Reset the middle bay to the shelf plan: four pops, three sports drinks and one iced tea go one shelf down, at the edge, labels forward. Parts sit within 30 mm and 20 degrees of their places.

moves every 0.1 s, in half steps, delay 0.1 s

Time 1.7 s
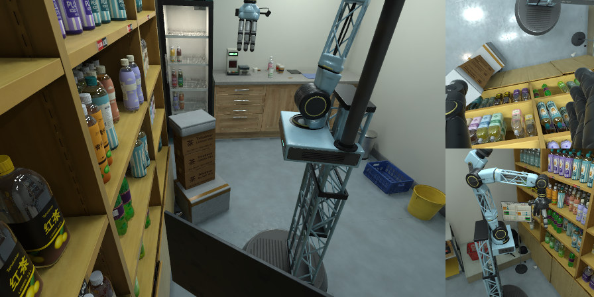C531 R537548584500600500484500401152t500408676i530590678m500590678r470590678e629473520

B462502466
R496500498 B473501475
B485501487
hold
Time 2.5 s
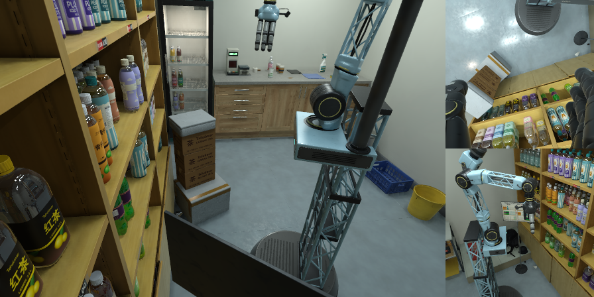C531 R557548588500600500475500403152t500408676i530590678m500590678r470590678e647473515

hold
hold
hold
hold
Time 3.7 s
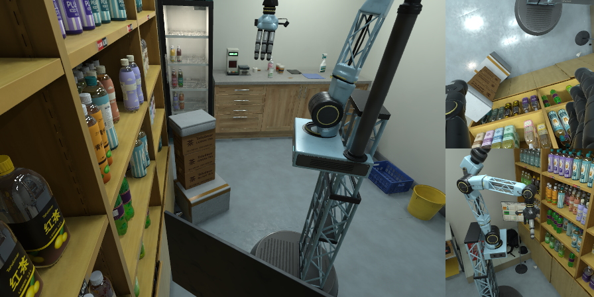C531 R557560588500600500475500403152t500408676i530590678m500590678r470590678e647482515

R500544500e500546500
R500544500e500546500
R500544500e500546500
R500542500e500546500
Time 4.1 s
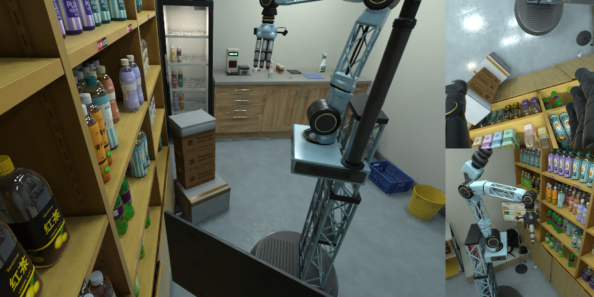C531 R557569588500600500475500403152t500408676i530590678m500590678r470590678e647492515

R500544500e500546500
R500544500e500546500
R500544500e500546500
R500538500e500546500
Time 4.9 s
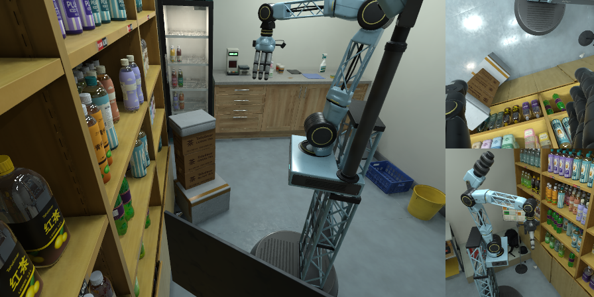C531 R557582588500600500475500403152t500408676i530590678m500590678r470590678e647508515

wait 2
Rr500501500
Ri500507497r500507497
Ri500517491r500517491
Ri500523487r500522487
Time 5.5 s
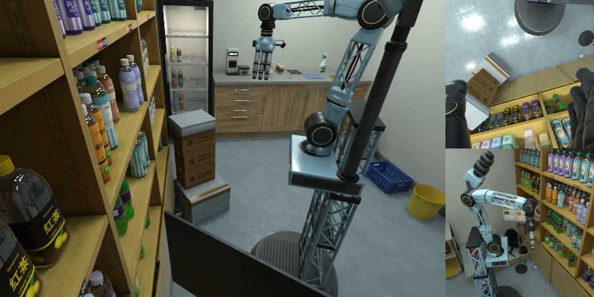C531 R557583588500600500475500403152t500408676i530594677m500590678r470594677e647508515

Ri500522486r500517490
Ri500516489r500516489
Ri500511492r500511492
Ri500507494r500509492
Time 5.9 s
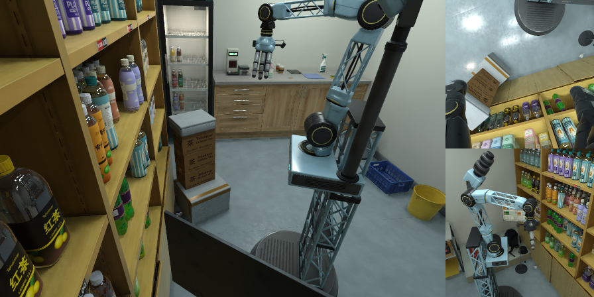C531 R557583588500600500475500403152t500407676i530619661m500590678r470618663e647508515

hold
R496502500t500502500m500498500
R480506497502504504500t500506500m500495500r500502499
R458514491504510508500t500508500m500492500
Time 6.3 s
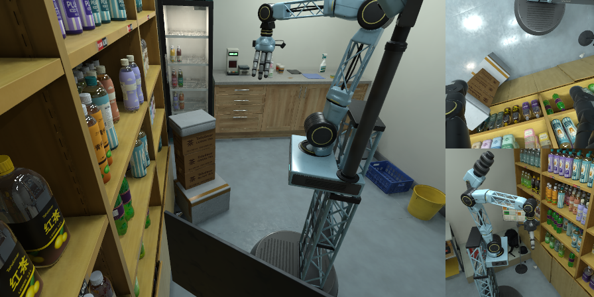C531 R557583588500600500475500403152t500409676i530624657m500589678r470624657e647508515

R430524484504516512500t500510500m500491500
R407532475504520516500t500510499m500490499
R389536469505522520500t500509499m500490499
R383538460503526524500t500507500m500490500
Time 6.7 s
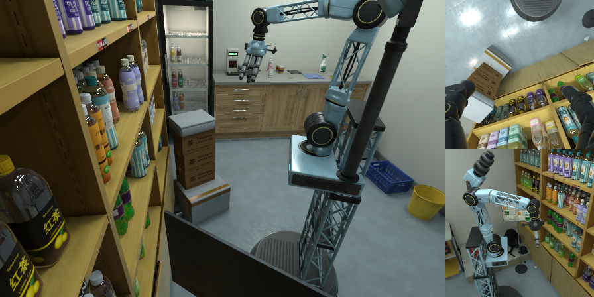C531 R541588585492600504464500407131t500421676i530624657m500576678r470625657e642507516

R383536452501528526500t500506500m500490500
R386536446499528526500t500506500m500489500
R388534443497526528500t500507500m500489500
R392534437493528528500t500508500m500489500
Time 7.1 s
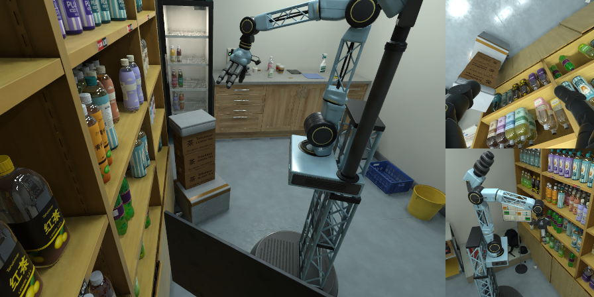C531 R517595576478597508446494416111t500428676i530624657m500563678r470625657e634506516

R394534431489528530500t500508500m500489500
R394534425487530530500t500509500m500488500
R398534421485530530500t500509499m500489500
R405532415483530529500t500509499m500495500
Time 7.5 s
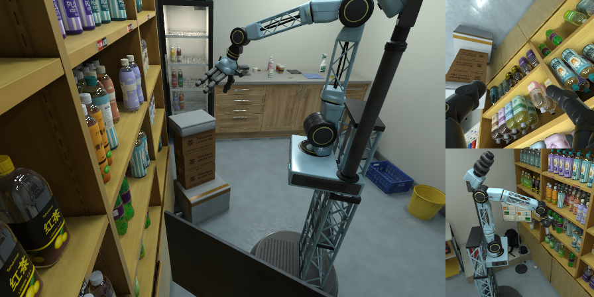C531 R495603562462592508432478430088t500437676i530624657m500549678r470625657e626505517

R409530409479530531500t500509500m500496500
R411530403477530531500t500509500
R417528401473532531500t500510500
R423528396471532531500t500502500i500500501m500495500r500499500
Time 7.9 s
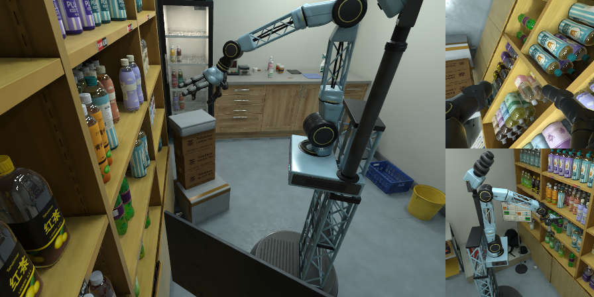C531 R476609544446584506426455450073t500448676i530624657m500544678r470625657e619505516

R429528390465532531500t500510499i500497503m500482497r500497503
R439526390465530529500t500502500i500500501m500501500r500500499
R459518417471522521500t500504500m500501500r500501500
R478508445482512515500t500500501m500509501r500501499
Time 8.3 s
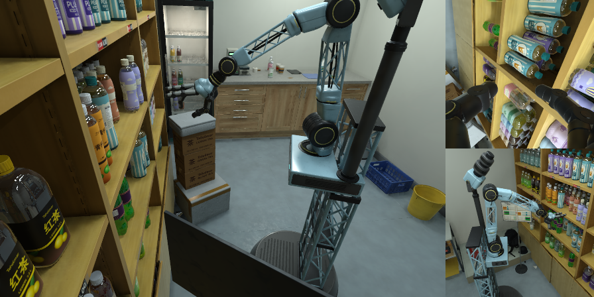C531 R462614523432573502428433480060t500454675i530624658m500537677r470623659e610506515

R487504464486508512500
R489504468488508510500
R485506466488508508500
R487506464488508508500
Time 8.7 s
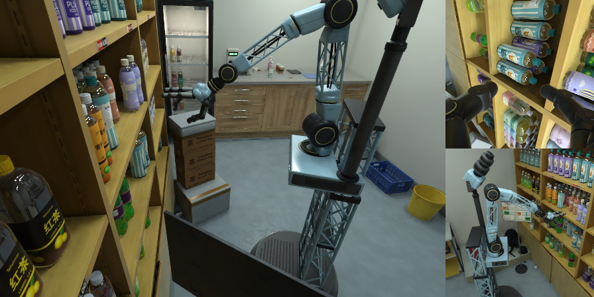C531 R459615516426568500432427491065t500454676i530624657m500543678r470625657e607506514

R489506466488508508500
R487508456484512510500
R484510441476516513500
R482514429472518515500e475504479
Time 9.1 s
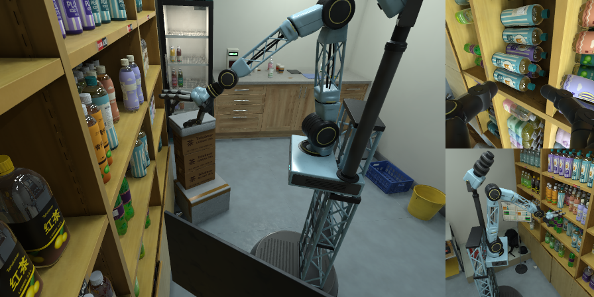C531 R456617508422563498437423505065t500454676i530624657m500543678r470625657e605506513

R484514423467520517500
R489516398455522523500
R494520384445526524500
R502518386441526524500
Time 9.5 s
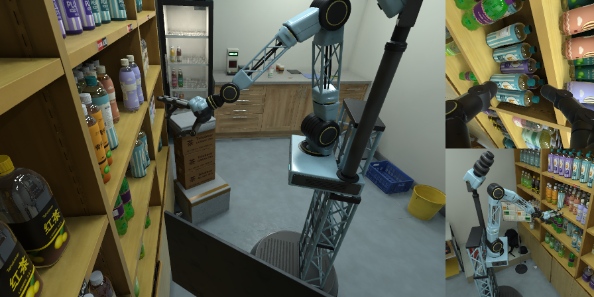C531 R452620490414551495450420534065t500454676i530624657m500543678r470625657e599507509

R513514392439524524500
R523512399439520524500
R531510403439516524500
R539510411437514524500
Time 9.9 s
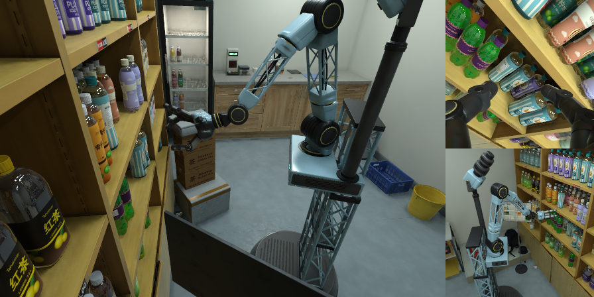C531 R455622469406534492471437572065t500454676i530624657m500543678r470625657e590510503

R547506417437512522500
R554504422437510522500
R558500430439506522500
R560500438443504520500
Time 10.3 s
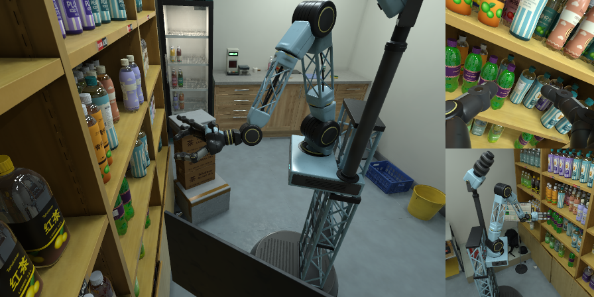C531 R465623452402515490486471595066t500454676i530624657m500543678r470625657e582513496

R554498452453502517500
R539498469468500513500
R523496483482498509500
hold
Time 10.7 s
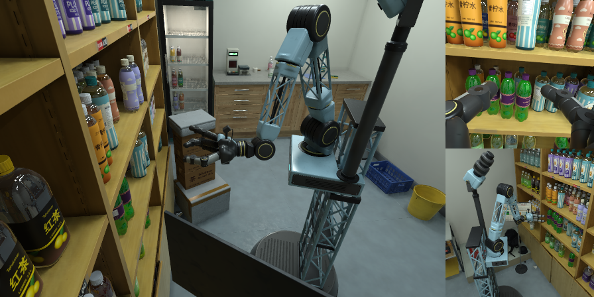C531 R474622443401501489489498599065t500454676i530624657m500543678r470625657e576516490

hold
R500500500500500500500
hold
hold
R502508502e504508494
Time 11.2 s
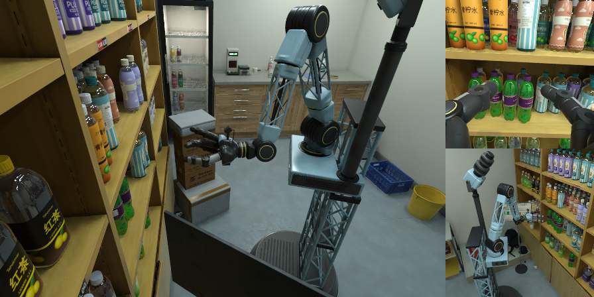C531 R475622442401500488488500599065t500454676i530624657m500543678r470625657e575517489

R502522502e504522494
R500540500e498538496
R498550500e492548496
R498552500e492550496
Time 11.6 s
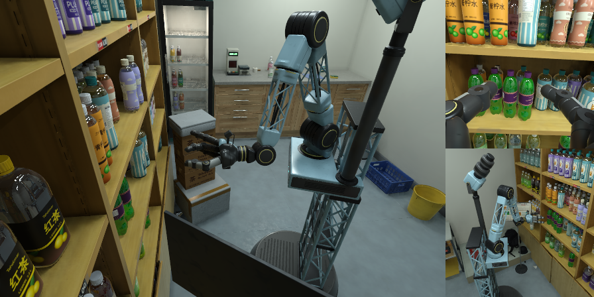C531 R475627443401500488488500599065t500454676i530624657m500543678r470625657e575521488

R500544500e498546500
R502530502e512536506
Re512520506
hold
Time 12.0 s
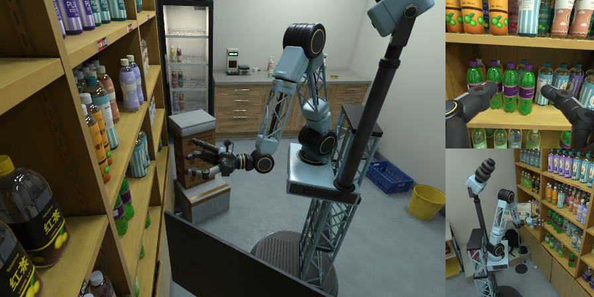C531 R475636443401500488488500599065t500454676i530624657m500543678r470625657e575530488

R500498500
hold
hold
R494514508
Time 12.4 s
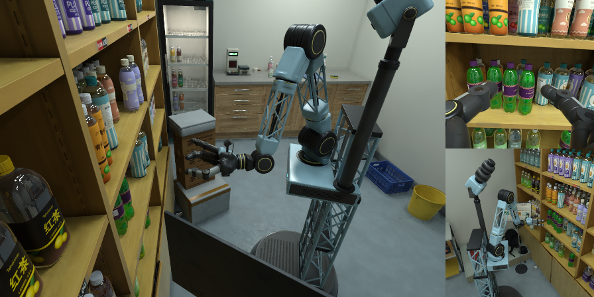C531 R475635443401500488488500599065t500454676i530624657m500543678r470625657e575530489

R483530517500502502500
R467554533500504504500
R459570545500506504500
R452584553498506504500
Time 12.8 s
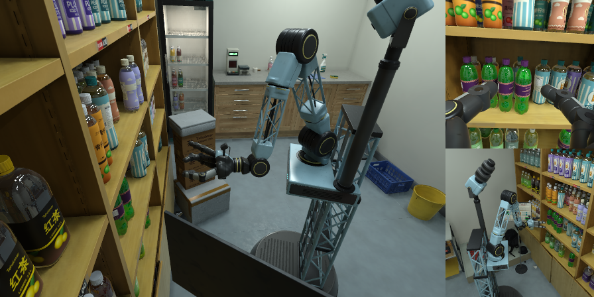C531 R471643447401499490490500599065t500454676i530624657m500543678r470625657e568534487

R450588556498506506500
R448592556500506506500
R448592558500506506500
R448592558500506506500e402592485
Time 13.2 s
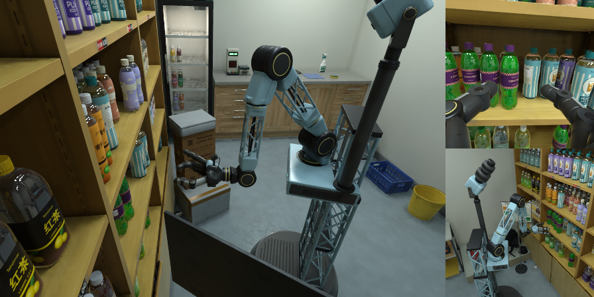C531 R460661458400495494494500600065t500454676i530624657m500543678r470625657e547548483

R448592558500508506500
R448592556500508506500
R448592556500506504500
R448590560500506504500
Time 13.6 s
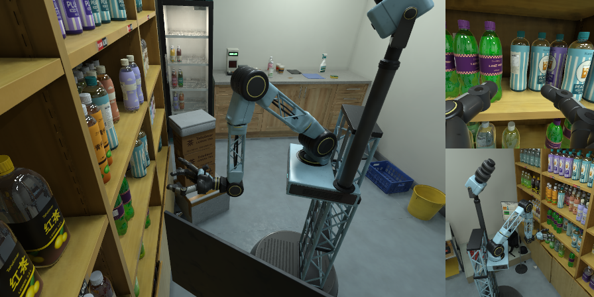C531 R450679470400491499499500600065t500454676i530624657m500543678r470625657e528568481

R450590556500506506500e434600508
R450590556500508506500e440602508
R448592556500506504500e444602512
R448590558500506504500e449600518
